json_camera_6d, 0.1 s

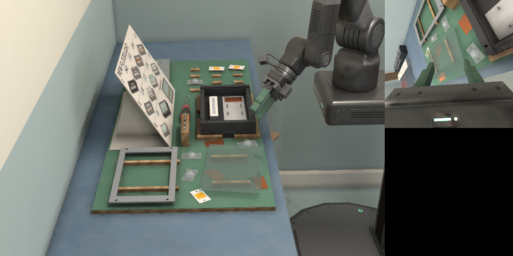R 191 -49 1721, -59 80 -6, 30 29 91, 62. Base. Camera 932, -3 -87 -49
{"arm": {"position": [0.191, -0.049, 1.721], "rotation": [-0.746, -0.522, 0.413, 0.300, 0.290, 0.909], "gripper": 0.062}, "base": [0.000, 0.000, 0.000]}

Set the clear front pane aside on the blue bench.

{"arm": {"position": [0.201, -0.020, 1.677], "rotation": [-0.676, -0.466, 0.570, 0.324, 0.508, 0.798], "gripper": 0.065}, "base": [0.000, 0.000, 0.000]}
